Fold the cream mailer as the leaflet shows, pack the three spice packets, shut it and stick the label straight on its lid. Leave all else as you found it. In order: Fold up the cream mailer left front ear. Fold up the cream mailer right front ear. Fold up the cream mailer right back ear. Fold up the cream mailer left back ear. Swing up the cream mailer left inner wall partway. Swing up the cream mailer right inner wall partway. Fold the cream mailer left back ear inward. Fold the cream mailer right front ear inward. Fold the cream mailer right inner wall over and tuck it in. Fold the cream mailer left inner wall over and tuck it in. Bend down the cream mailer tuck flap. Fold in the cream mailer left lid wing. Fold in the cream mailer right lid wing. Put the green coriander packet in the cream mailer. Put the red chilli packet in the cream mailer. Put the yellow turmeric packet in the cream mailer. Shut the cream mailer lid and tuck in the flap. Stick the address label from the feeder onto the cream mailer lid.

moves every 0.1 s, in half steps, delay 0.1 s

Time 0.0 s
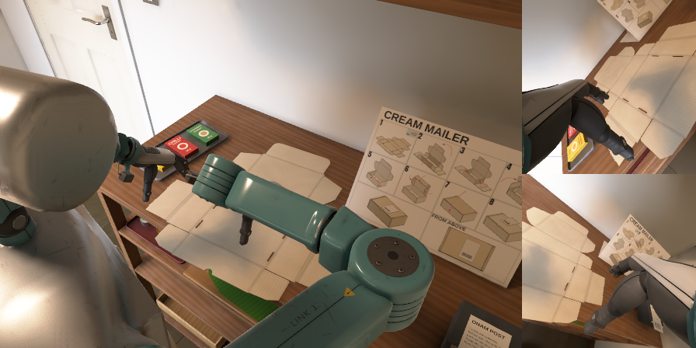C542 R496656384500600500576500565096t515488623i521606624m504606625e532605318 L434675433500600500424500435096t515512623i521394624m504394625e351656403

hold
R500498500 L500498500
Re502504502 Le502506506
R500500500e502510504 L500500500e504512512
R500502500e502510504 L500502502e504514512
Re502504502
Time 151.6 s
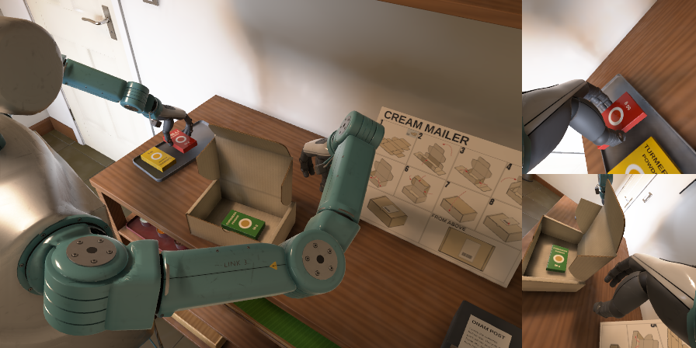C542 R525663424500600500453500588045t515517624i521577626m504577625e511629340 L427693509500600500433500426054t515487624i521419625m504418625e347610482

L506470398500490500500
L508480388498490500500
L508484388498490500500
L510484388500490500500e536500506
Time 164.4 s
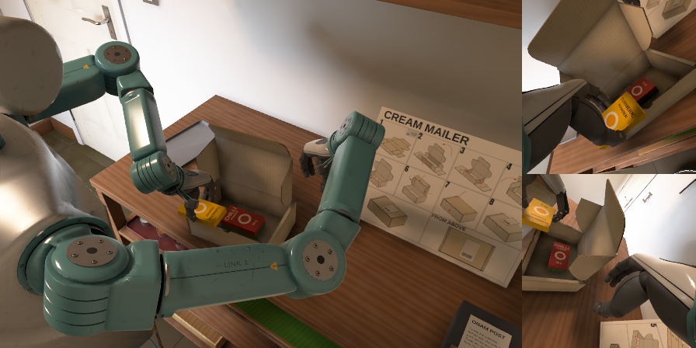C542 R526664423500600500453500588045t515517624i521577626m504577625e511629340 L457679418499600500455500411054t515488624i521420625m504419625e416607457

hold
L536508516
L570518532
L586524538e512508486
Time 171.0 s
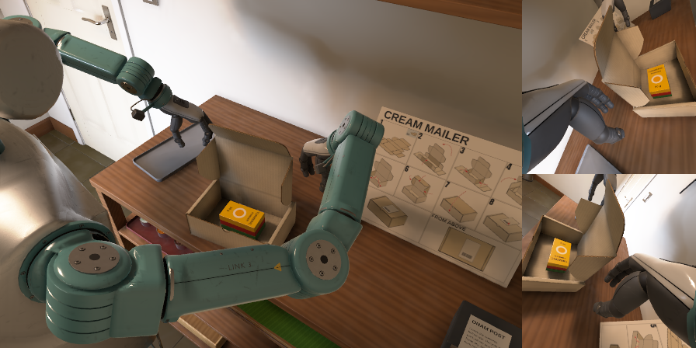C542 R525663424500600500453500588045t515517624i521577626m504577625e513629340 L449663462500600500401500485045t515483625i521423626m504423625e357598479

R494500512 L498500518500502500500 B497489505
R494500514500502500500 L496500520500502500500 B496488506
R494500514 L496500520500502500500 B496487506
R494500512500504500500 L496500520500502500500 B496486506
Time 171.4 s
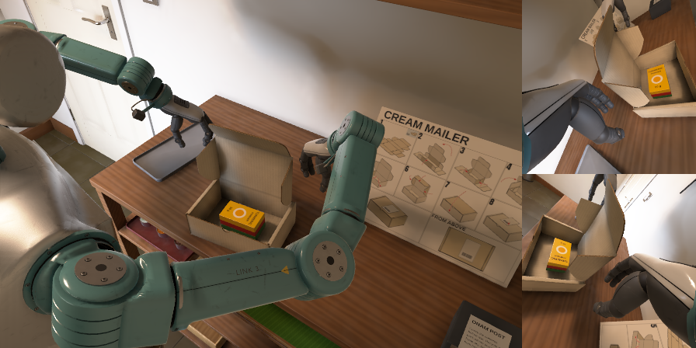C542 R525663424500600500453500588045t515517624i521577626m504577625e515629339 L449663462500600500401500485045t515483625i521423626m504423625e356599472

R494500514 L498500522500504500500e494494500 B495486506
R494500516 L498500524 B495485507
R492500516500502500500 L498498524500502500500 B496485507
R492498516502504500500 L498498524500504500500 B496485507
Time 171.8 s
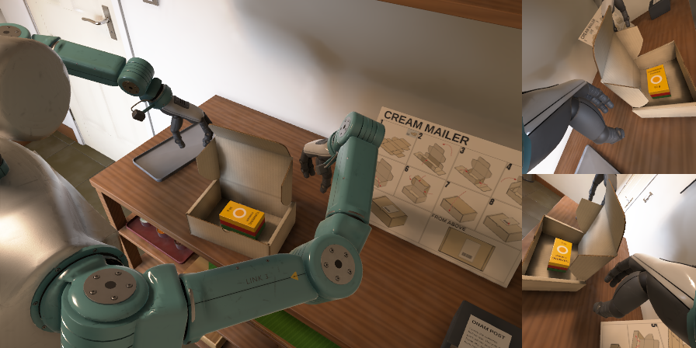C542 R526663423500600500453500588045t515517624i521577626m504577625e518629338 L449663462500600500401500485045t515483625i521423626m504423625e355598465

R492500518500504500500 L496502524 B495484507
R492500518500504500500 L496500526500502500500 B495484507
R492500516 L496500524502502500500 B495484507
R492502516500502500500 L498500524502504500500 B495484507
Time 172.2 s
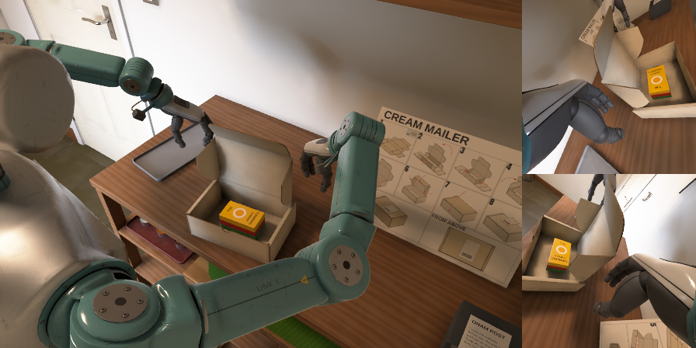C542 R526663423500600500453500588045t515517624i521577626m504577625e520629337 L450663462500600500401500485045t515483625i521423626m504423625e355599458

R492500516500504500500 L496502524500504500500 B495484508
R494500516 L496500524 B495485507
R494500516500502500500e490490512 L496500524500502500500 B495485507
R492500516500502500500 L498500524500504500500 B496485507
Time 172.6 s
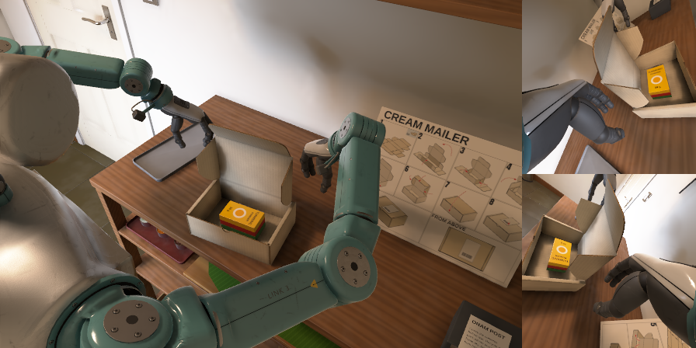C542 R526664423500600500453500588045t515517624i521577626m504577625e522628336 L449663462500600500401500485045t515483625i521423626m504423625e356599450

R494500514500504500500 L498500522 B496486506
R494502514 L498502520500502500500 B496487506
R494498514 L498500520500502500500 B496488506
R494498514502502500500 L496500520500502500500 B496488505
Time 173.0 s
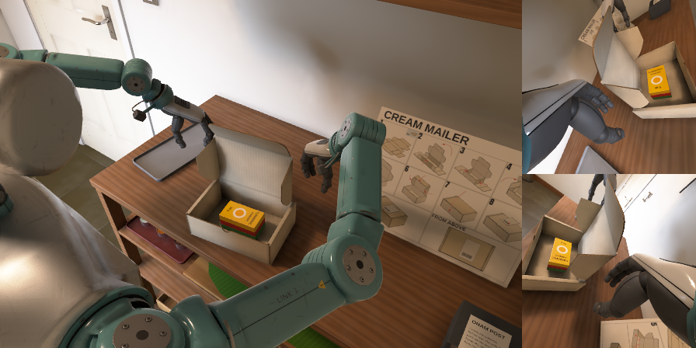C542 R526664423499600500453500588045t515517624i521577626m504577625e523627336 L450663462500600500401500485045t515483625i521423626m504423625e357600446

R494500512 L498500518 B497489505
R496500510500502500500 L498500514500502500500 B497490505
R496500510 L498500514500502500500 B497491504
R496500508500502498500 L496500512 B498493503
